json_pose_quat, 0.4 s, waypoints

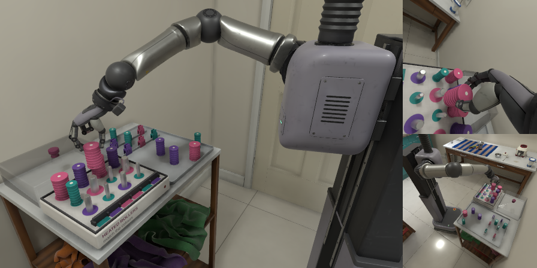R 599 31 187, 0 -1 -100, 93 36 0, 35, tips 13 15 105, 20 62 105, 5 63 105, -9 36 47. Base. Camera 200 563 521, 17 -88 -45, -98 -19 1
{"arm": {"position": [0.599, 0.031, 0.187], "rotation": [0.003, 0.565, 0.825, -0.002], "gripper": 0.035, "thumb": [0.013, 0.015, 0.105], "index": [0.020, 0.062, 0.105], "middle": [0.005, 0.063, 0.105], "ring": [-0.009, 0.036, 0.047]}, "base": [0.000, 0.000, 0.000]}

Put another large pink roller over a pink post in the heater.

{"arm": {"position": [0.602, 0.053, 0.169], "rotation": [0.004, 0.558, 0.830, 0.002], "gripper": 0.020, "thumb": [0.014, 0.033, 0.101], "index": [0.019, 0.053, 0.104], "middle": [0.005, 0.054, 0.103]}}
